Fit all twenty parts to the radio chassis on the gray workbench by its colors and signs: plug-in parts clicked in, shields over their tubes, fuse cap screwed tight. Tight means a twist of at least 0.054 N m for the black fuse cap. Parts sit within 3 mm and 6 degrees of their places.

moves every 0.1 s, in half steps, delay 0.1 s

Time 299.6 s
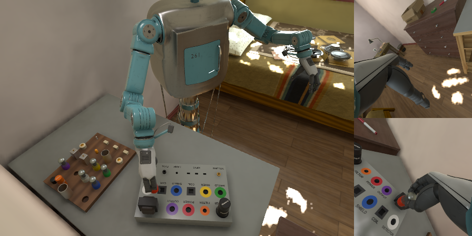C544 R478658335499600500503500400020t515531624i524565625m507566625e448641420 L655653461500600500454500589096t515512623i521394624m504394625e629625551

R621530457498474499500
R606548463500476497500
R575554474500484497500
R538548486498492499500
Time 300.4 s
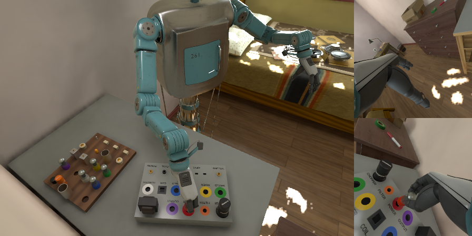C544 R505672326500600500523500403020t515531624i524565625m507566625e466637412 L655653461500600500454500589096t515512623i521394624m504394625e629625551

hold
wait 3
R499508502498500499500
R496516502
R497524500498500499500
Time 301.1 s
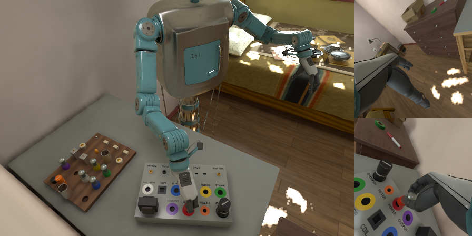C544 R505673326500600499523499403020t515531624i524565625m507566625e466638413 L655653461500600500454500589096t515512623i521394624m504394625e629625551

R500528500
R500532503
R499534504
R498540506
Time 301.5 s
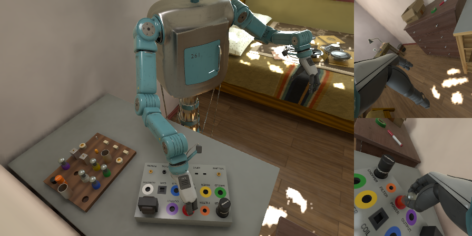C544 R505677326501600498523498403020t515531624i524565625m507566625e466639414 L655653461500600500454500589096t515512623i521394624m504394625e629625551

R497550508
R497550508t504535484i498482494m498483493
R497550508
hold
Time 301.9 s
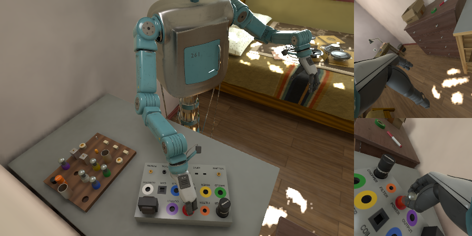C544 R505678326502600496523496403019t515531623i524565625m506565624e466639414 L655653462500600500454500589096t515512623i521394624m504394625e629625551

hold
hold
R496524502t502518494i498492498m501491497
R497506500t500499500i499500500m500499500
R498502499i500501500m500501500
